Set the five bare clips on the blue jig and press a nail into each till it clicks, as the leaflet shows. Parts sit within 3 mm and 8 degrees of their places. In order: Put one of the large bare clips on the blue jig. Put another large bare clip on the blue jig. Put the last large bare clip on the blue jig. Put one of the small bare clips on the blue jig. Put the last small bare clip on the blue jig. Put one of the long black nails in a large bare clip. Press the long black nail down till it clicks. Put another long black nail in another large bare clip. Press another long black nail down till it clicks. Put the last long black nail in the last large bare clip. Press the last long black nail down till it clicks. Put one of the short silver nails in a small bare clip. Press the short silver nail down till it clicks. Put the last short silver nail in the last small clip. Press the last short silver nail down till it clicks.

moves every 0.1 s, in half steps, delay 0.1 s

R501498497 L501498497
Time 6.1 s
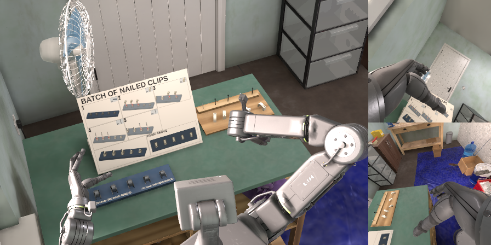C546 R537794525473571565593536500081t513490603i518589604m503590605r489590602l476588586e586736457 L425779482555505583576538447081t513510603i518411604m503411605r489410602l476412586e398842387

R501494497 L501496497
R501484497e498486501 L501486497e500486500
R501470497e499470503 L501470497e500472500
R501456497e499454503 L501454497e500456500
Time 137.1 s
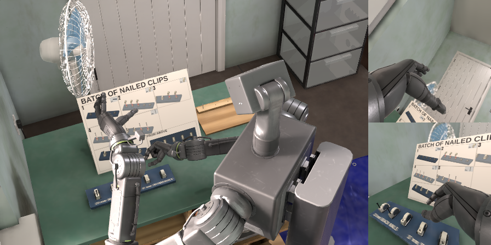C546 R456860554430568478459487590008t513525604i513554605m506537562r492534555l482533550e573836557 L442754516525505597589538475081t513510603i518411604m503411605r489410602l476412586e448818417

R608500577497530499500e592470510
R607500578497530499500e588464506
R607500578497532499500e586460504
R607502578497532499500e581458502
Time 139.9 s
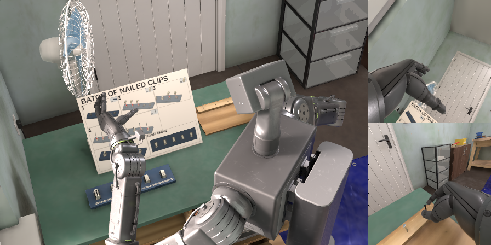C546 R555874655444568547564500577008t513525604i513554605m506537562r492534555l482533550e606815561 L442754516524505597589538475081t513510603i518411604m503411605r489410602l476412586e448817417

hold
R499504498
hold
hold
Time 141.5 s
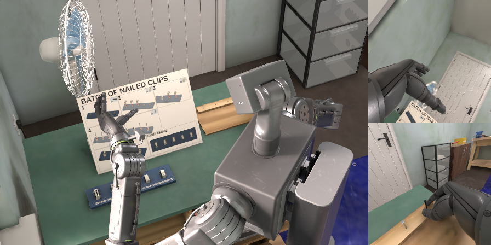C546 R554877655444568547564500577003t513528604i513550606m506537562r492534555l482533550e604818561 L442754516524505597589538475081t513510603i518411604m503411605r489410602l476412586e448817417

Rt500503500i501494499
Rt500504500
Rt500504500
Rt500501500i500499500
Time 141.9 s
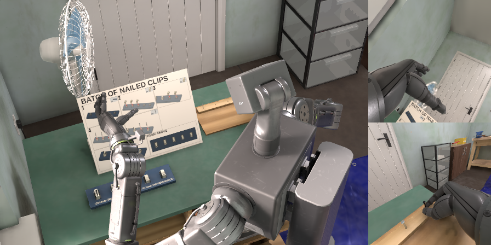C546 R554877655444568547564500577000t513531604i514544605m506537562r492534555l482533550e604818561 L442754516524505597589538475081t513510603i518411604m503411605r489410602l476412586e448817417

Rm500500499
Rt500499499r500500499l500500499
Rt500501499i500497499
hold
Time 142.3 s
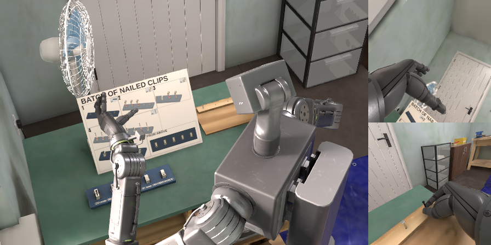C546 R554877655444568547564500577000t513531605i514544606m506537561r492534555l482533550e604818561 L442754516524505597589538475081t513510603i518411604m503411605r489410602l476412586e448817417

Rt500502500
hold
Ri500499500
R500492496
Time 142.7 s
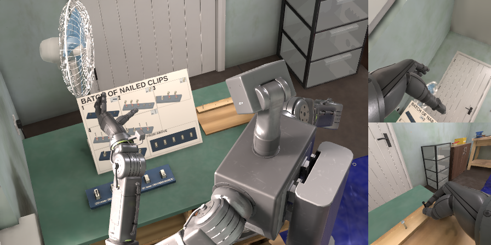C546 R554877655444568547564500577000t513530605i514543605m506537561r492534554l482533549e604818561 L442754516524505597589538475081t513510603i518411604m503411605r489410602l476412586e448817417

R500486496
R501472497
R499460498
R494444491501496502500
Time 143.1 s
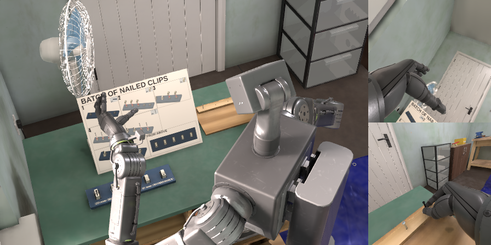C546 R554875655444569547564500577000t513531605i514544606m506537561r492534554l482533549e605817561 L442754516524505597589538475081t513510603i518411604m503411605r489410602l476412586e448818417

R483428474501490502500e537452507
R465430451500486500500e541452501
R444444425500482500500e533470491
R430468405500480500500e523492482
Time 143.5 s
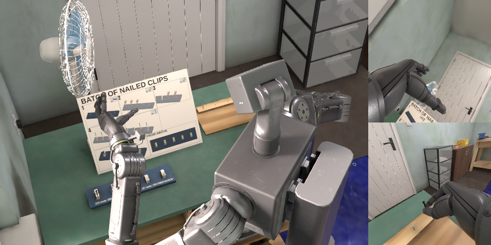C546 R551864651442568544561500579000t513531605i514544606m506537561r492534554l482533549e611809562 L442754516525505597589538475081t513510603i518411604m503411605r489410602l476412586e448818417

R424482397500478500500e514506477
R423494393500476500500e506514478
R421496394501476502500t501502499e501518480
R421498394501476502500e497520486
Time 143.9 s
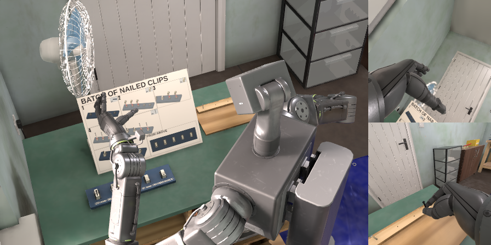C546 R539860634437569537551500586000t513531605i514544606m506537561r492534554l482533549e614809558 L442754516524505597589538475081t513510603i518411604m503411605r489410602l476412586e448818417

R419498395501476502500e492520490
R418498397500474500500
R416500398498474501500
R414500399498472501500e474530500
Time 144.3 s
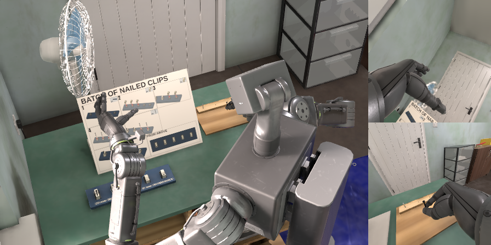C546 R524860616433568528538499592000t513531604i514544606m506537561r492534554l482533549e613813556 L442754516524505597589538475081t513510603i518411604m503411605r489410602l476412586e448817417

R412498399499472503500i500498499e468532502
R409498403501472502500e461536505
R408498405501472502500e453542502
R405498407500472500500e444546501
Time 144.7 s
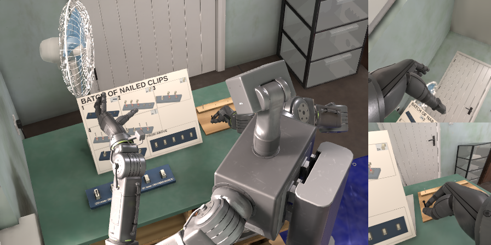C546 R509860598429568517523500597000t513531604i514544605m506537561r492534554l482533549e608819556 L442754516524505597589538476081t513510603i518411604m503411605r489410602l476412586e448818417

R403498408498472501500e436548497
R402498410498472501500e431548495
R400498413500472500500e424548494
R397498416500474500500e419546491
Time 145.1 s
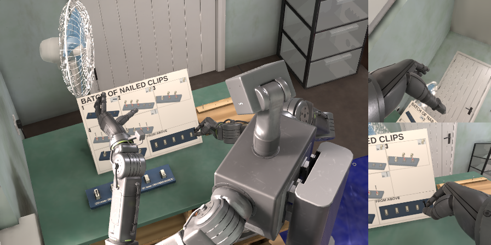C546 R490860580427568504505500600000t513531604i514544605m506537561r492534554l482533549e594830555 L442754516524505597589538476081t513510603i518411604m503411605r489410602l476412586e448818417

R396498417501474502500e414544489
R394498418499474503500e409540487
R392498418498474501500e405536484
R393496420500474500500e401530484
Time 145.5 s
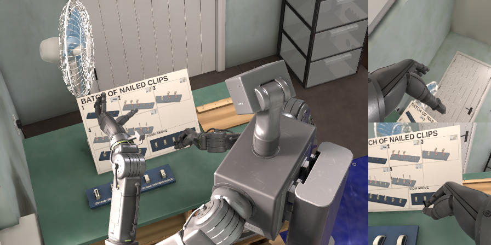C546 R474861567427568495492500600000t513531604i514544605m506537561r492534554l482533549e583836553 L442755516524505597589538476081t513510603i518411604m503411605r489410602l476412586e448818417

R393496420500476500500e399524480
R393498420500476500500e399520478
R393500422500478500500e397514474
R399504424501480502500e403508472
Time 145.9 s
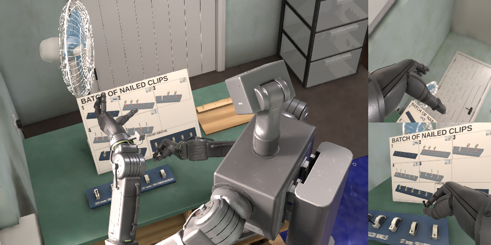C546 R455861554429569484478500598000t513531604i514544605m506537561r492534554l482533549e566841549 L442754516524505597589538476081t513510603i518411604m503411605r489410602l476412586e448818417

R408508431501482502500
R426516445501486502500
R451530464500490500500
R475534480
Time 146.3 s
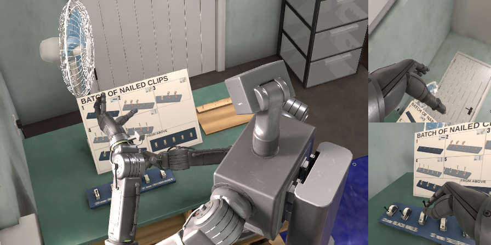C546 R439862541431568477468500595000t513531604i514544605m506537561r492534554l482533549e551842544 L442754516524505597589538476081t513510603i518411604m503411605r489410602l476412586e448818417

R490530491
R499518496
hold
R502502499
